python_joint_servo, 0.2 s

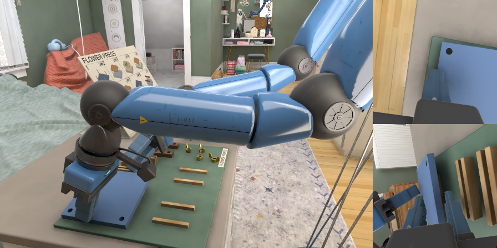R joints -26 26 56 53 -40 10, 622 177 59, 40 78 -49, 1 -53 -85, 30. L joints 14 24 74 5 -79 -14, 643 335 37, 34 0 -94, 0 -100 0, 0. Torso joints 671. Base. Camera 354 680 362, 24 -90 -36, -97 -25 -2
right.servo_j([-0.453, 0.454, 0.985, 0.928, -0.706, 0.178])
right.gripper.move(0.030)
left.servo_j([0.241, 0.423, 1.288, 0.085, -1.376, -0.247])
left.gripper.move(0.000)
torso.move(0.671)
base.move(0.000, 0.000, 0.000)

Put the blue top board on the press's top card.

right.servo_j([-0.474, 0.502, 0.907, 0.886, -0.682, 0.194])
left.servo_j([0.240, 0.423, 1.286, 0.086, -1.375, -0.246])
